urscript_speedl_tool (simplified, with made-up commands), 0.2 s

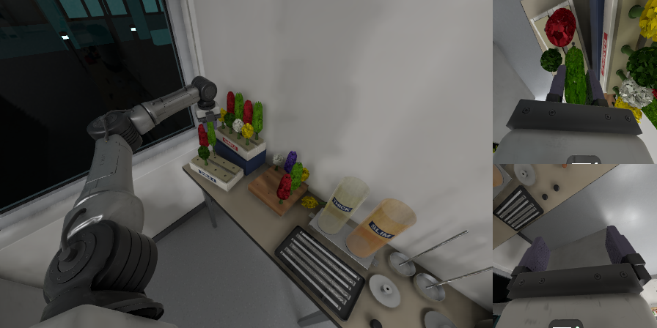R 439 295 -107, 0 100 0, 41 0 -91, 94. L -162 443 678, -3 100 8, 92 0 40, 30. Base. Head 66 45. Camera 696, 0 71 71, 100 0 0

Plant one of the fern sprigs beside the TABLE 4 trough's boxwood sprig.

right: speedl(in_tool([0.000, 0.000, 0.000, 0.00, 0.00, 0.00]), a=5)
right: rq_move(0)
left: speedl(in_tool([0.004, -0.005, 0.021, 0.00, 0.00, 0.00]), a=5)
left: rq_move(193)
set_base([0.000, 0.000, 0.00])
set_head([0.00, 0.00])
